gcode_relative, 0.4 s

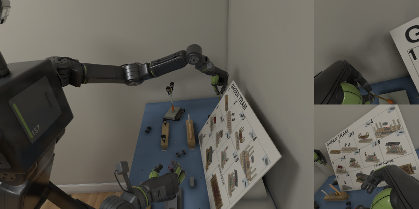R 462 -8 130, -5 94 -35, 100 5 0, 30, tips 15 24 124, 24 69 125, 6 69 126, -10 40 66, -21 39 59. L 664 409 172, 2 1 -100, -91 -42 -2, 0, tips 15 -38 125, 16 -56 125, 6 -44 69, -10 -41 62, -21 -40 55. Base. Camera 571 -480 635, -20 85 -49, 98 14 -14

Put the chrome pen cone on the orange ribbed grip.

T1 G91 G1 X0.0 Y0.0 Z0.0 A0.0 B0.0 C0.0 S30.3
T2 G91 G1 X0.0 Y0.3 Z-6.1
